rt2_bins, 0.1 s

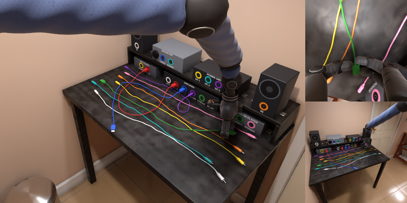R 351 -1072 11, -3 -11 -99, 87 -50 3, 10, tips 0 -19 158, 15 7 160, -15 19 160. Base. Camera -411 -650 775, 80 -10 -60, -12 -99 1

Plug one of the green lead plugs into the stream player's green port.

0 128 128 133 128 128 128 255 128 128 128 128 128 128 128 128 128 128 128 128
